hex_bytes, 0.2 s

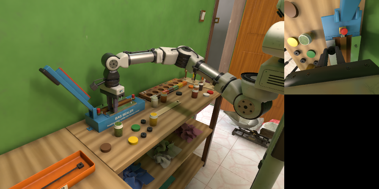R -122 411 717, 0 100 2, -79 -1 61, 24. Base. Camera 495, 2 42 91, 100 -4 0

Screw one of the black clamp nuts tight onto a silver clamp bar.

7FD7FC8048067F47FBB1A800800800
